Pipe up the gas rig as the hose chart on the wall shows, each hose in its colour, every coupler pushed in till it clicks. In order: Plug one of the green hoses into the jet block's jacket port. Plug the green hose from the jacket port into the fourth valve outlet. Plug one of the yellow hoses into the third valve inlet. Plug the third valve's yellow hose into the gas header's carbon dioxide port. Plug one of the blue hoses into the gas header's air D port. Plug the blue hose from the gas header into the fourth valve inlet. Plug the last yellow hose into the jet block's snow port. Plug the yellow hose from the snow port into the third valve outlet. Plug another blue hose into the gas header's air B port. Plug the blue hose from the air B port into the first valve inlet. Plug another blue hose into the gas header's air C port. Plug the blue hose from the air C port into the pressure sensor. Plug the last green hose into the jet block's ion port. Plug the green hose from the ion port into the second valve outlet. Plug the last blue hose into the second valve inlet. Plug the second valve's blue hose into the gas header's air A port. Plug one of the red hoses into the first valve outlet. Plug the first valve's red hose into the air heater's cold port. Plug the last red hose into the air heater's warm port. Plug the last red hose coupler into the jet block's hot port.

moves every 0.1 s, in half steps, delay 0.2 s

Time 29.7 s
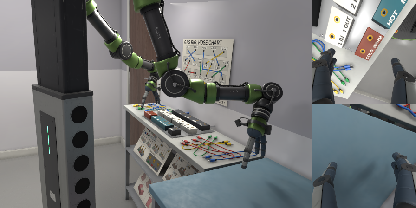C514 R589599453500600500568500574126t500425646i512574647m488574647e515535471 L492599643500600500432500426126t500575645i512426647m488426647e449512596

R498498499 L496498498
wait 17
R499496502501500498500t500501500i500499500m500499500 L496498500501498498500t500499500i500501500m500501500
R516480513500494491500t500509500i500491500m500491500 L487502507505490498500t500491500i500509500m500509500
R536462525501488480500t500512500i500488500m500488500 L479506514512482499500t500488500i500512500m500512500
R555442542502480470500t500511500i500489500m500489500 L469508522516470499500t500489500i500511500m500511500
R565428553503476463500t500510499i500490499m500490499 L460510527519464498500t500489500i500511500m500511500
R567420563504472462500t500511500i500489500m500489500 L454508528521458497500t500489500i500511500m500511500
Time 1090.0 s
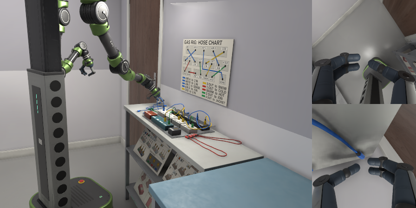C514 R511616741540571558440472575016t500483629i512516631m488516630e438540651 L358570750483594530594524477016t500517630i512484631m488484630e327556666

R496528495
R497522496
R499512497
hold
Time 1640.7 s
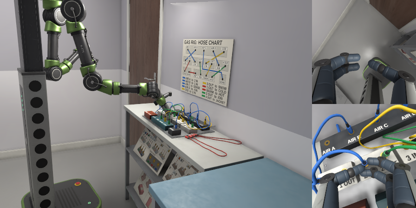C514 R524611631558580514513508401000t500493627i512514632m488498626e410555589 L369570741491594533587524457016t500517630i512484631m488484630e321557665

R496510500
R493510501
R492510498
R493510496
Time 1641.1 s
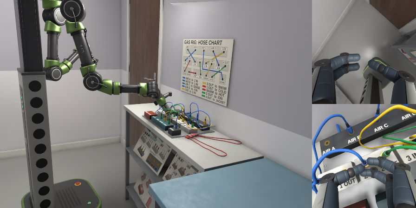C514 R525611631558580514513508401000t500493627i512514632m488498626e411555589 L369570741491594533587524457016t500517630i512484631m488484630e321557665

R494510495
R496510494
R497510496
R496510498
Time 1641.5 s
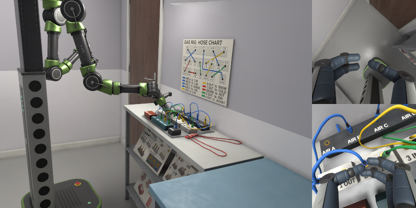C514 R525611631558580514513508401000t500493627i512514632m488498626e411555589 L369570741491594533587524457016t500517630i512484631m488484630e321557665

hold
hold
R494512499
hold
R496512500
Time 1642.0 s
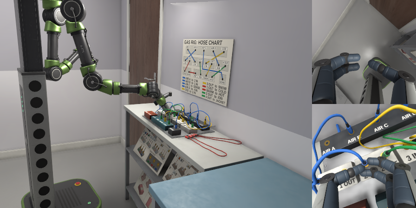C514 R525611631558580514513508401000t500493627i512514632m488498626e411555589 L369570741491594533587524457016t500517630i512484631m488484630e321557665

R497512501
R496512500
R493512501
R490512497
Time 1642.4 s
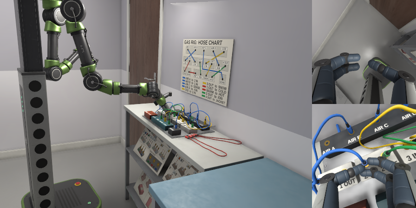C514 R525611631558580514513508401000t500493627i512514632m488498626e411555589 L369570741491594533587524457016t500517630i512484631m488484630e321557665

R491512495
R495512493
R496512494
R497512496
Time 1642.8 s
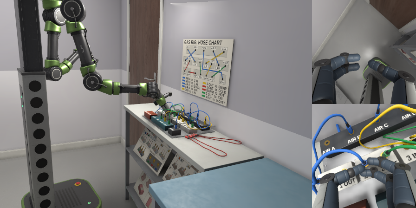C514 R525611631558580514513508401000t500493627i512514632m488498626e411555589 L369570741491594533587524457016t500517630i512484631m488484630e321557665

R496512498
R496512500
hold
hold
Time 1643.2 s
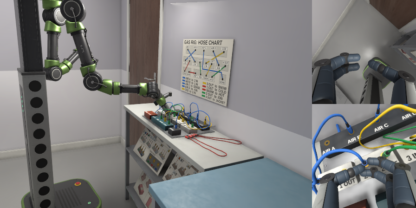C514 R525611631558580514513508401000t500493627i512514632m488498626e411555589 L369570741491594533587524457016t500517630i512484631m488484630e321557665

hold
R495512497
R495514497
R496514498
R497514501t500518487i500476484
R495514502
R491514500
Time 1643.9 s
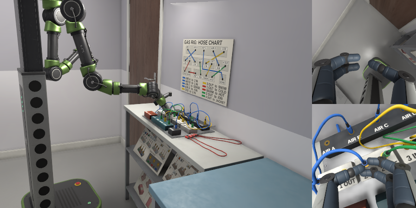C514 R525611631558580514513508401000t500493627i512514632m488498626e411555589 L369570741491594533587524457016t500517630i512484631m488484630e321557665

R490512497
R490512493
R495512493
R496512494
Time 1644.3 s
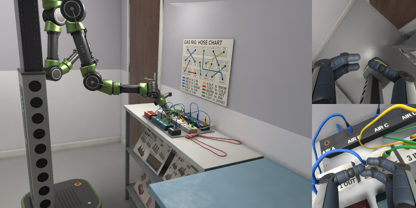C514 R525611631559580514513508401000t500493627i512514632m488498626e411555589 L369570741491594533587524457016t500517630i512484631m488484630e321557665

hold
R496512498
hold
hold
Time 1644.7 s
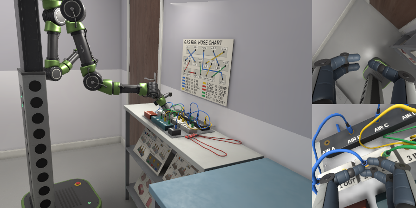C514 R525611631558580514513508401000t500493627i512514632m488498626e411555589 L369570741491594533587524457016t500517630i512484631m488484630e321557665

hold
R495514497
hold
R498514499
hold
R496514500
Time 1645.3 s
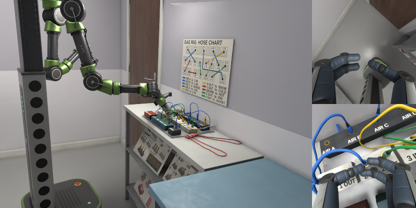C514 R525612631559580514513508401000t500493627i512514632m488498626e411555589 L369570741491594533587524457016t500517630i512484631m488484630e321557665

R491514500
R490514497
R490514493
R495514493
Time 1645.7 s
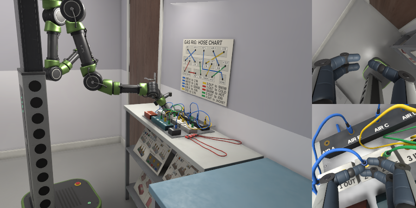C514 R525612631559580514513508401000t500493627i512514632m488498626e411555589 L369570741491594533587524457016t500517630i512484631m488484630e321557665

R497514492
R497514496
R496514498
hold
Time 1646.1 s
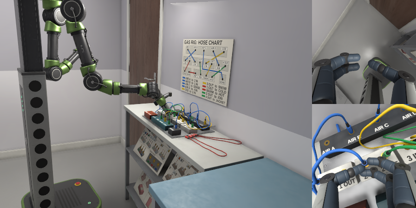C514 R525612631558580514513508401000t500493627i512514632m488498626e411555589 L369570741491594533587524457016t500517630i512484631m488484630e321557665

R495514497
hold
hold
R497508496t500509495i500487493m500496497
R499502497t500499500i500499500m500499500
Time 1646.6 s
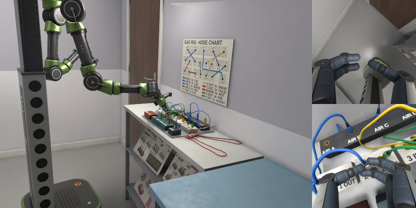C514 R525612631559580514513508401000t500493627i512514632m488498626e411555589 L369570741491594533587524457016t500517630i512484631m488484630e321557665

R499500497t500498500i500501500m500501500
R501498498t500497500i500503500m500503500
R501496498t500497500i500504500m500504500
R497494496t500494500i500506499m500512501
R492494494501500498500t500494502i500503499m500513503
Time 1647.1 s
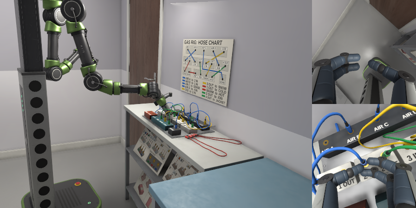C514 R525612631557581514513508401000t500491627i512515632m488499627e411555589 L370570741491594533587524457016t500517630i512484631m488484630e321557665

R485494490502500496500i500499499m500512503
R481490488505500494500t500497502
R482486486506500492500m500504502
R486478488507500490500i500498500
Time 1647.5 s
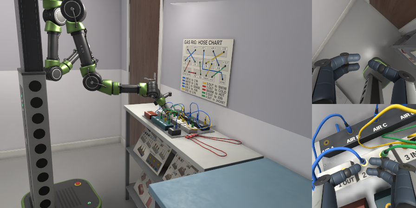C514 R524611630558580515513509401013t500485629i512518631m488512629e410555589 L369570741491594533587524457016t500517630i512484631m488484630e321557665

R490476493507500490500
R495478497506500492500m500501500
R498484499505500494500
hold
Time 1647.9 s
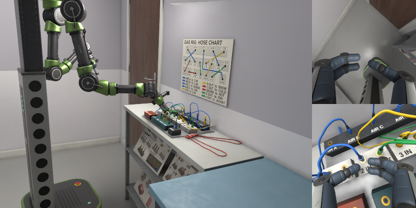C514 R522608629562576518514512402014t500484629i512516631m488515631e405556588 L369570740491594533587524457016t500517630i512484631m488484630e321557665

hold
hold
R511500510499500497500
R522502518500500496500
R523502516
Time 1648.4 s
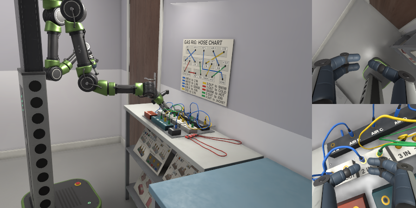C514 R522606629564575519514513402014t500484629i512516631m488515630e404556587 L369570741491594533587524457016t500517630i512484631m488484630e321557665

R515500510
hold
hold
hold
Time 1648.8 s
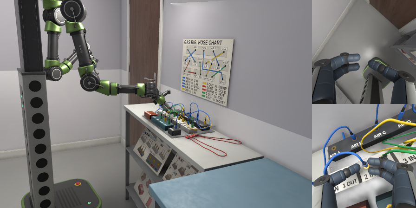C514 R525607631565574519514513402014t500484629i512516631m488515630e407556588 L369570741491594533587524457016t500517630i512484631m488484630e321557665

hold
hold
Rt500505500i500495500m500495500
hold
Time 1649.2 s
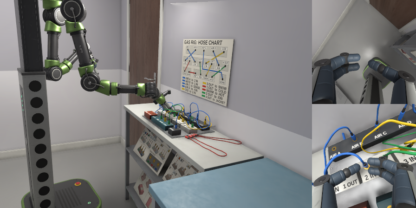C514 R525607631565573519514513402014t500484629i512516631m488515630e407556588 L369570740491594533587524457016t500517630i512484631m488484630e321557665

Rt500505500i500495500m500495500
Rt500505500i500494500m500495500
Rt500505500i500495500m500495500
Rt500505500i500494499m500495500
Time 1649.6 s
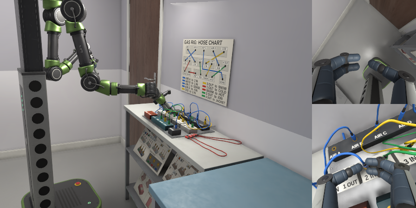C514 R526607631565573519514513402005t500489629i512511631m488511631e407556588 L369570741491594533587524457016t500517630i512484631m488484630e321557665

Rt500499500i500499499m500495500
Rt500499500m500495500
Rm500495500
Rt500504498i500496498m500498499
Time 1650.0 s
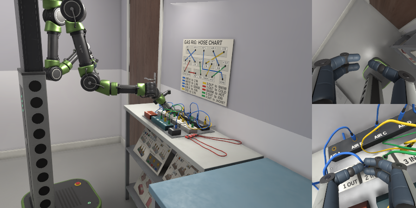C514 R525607631565573519514513402000t500491630i512508632m488505631e407556588 L369570741491594533587524457016t500517630i512484631m488484630e321557665

R498502499t500511493i500491495m500494496
R498506499t500513491i500490494m500494494
R499508497t500509494i500492496m500495497
R500512496t500511493i500490495m500495497
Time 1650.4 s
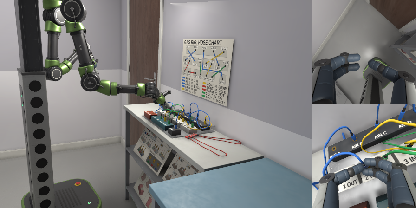C514 R526607631565573519514513402000t500493629i512508631m488501629e408556588 L369570741491594533587524457016t500517630i512484631m488484630e321557665

R498514495t500512492i500488494m500494497
Rt500514490i500487493m500493495
Rt500516488i500486492m500492494
Rt500517487i500484491m500491494
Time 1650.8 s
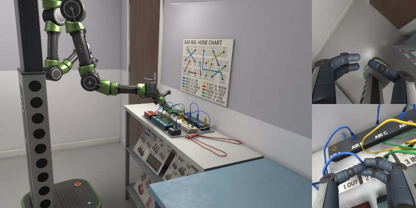C514 R526607632566573520514513402000t500493628i512508630m488499628e408556588 L369570741491594533587524457016t500517630i512484631m488484630e321557665

Rt500518486i500484490m500491493
hold
R499512493
R500516491m500492494
